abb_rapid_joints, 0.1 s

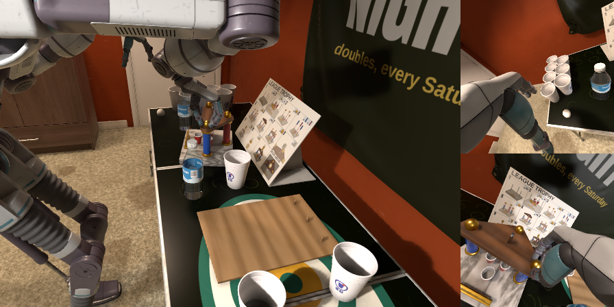R joints 115 13 -117 123 46 -91 131, 536 95 176, 2 0 -100, 97 -23 2, 16, tips 22 41 152, 34 78 154, 8 76 153. L joints -15 31 62 143 48 -90 22, 314 582 283, 2 2 -100, -87 -50 -3, 119, tips 21 14 152, 30 -130 154, 6 -130 154. Torso joints 476. Base. Camera 333 -846 624, 26 81 -52, 96 -28 5
T_ROB_R: MoveAbsJ [114.6,12.9,-116.6,122.5,46.0,-91.4,131.3], vmax, fine, tool0;
T_ROB_R: g_MoveTo 15.6;
T_ROB_R: Set_thumb [21.8,40.9,152.0];
T_ROB_R: Set_index [34.0,78.3,154.2];
T_ROB_R: Set_middle [8.1,75.6,153.2];
T_ROB_L: MoveAbsJ [-14.9,31.2,61.7,143.0,47.6,-90.0,21.6], vmax, fine, tool0;
T_ROB_L: g_MoveTo 119.0;
T_ROB_L: Set_thumb [21.4,13.5,151.9];
T_ROB_L: Set_index [29.9,-129.6,153.6];
T_ROB_L: Set_middle [5.8,-130.1,154.5];
Set_torso [476.1];
Set_base [0.0,0.0,0.0];

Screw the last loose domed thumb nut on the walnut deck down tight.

T_ROB_R: MoveAbsJ [114.6,12.9,-116.6,122.5,45.9,-91.4,131.2], vmax, fine, tool0;
T_ROB_R: g_MoveTo 0.3;
T_ROB_R: Set_thumb [23.8,66.9,142.0];
T_ROB_R: Set_index [31.0,63.3,149.2];
T_ROB_R: Set_middle [8.1,64.6,148.2];
Set_base [0.0,-0.1,0.0];
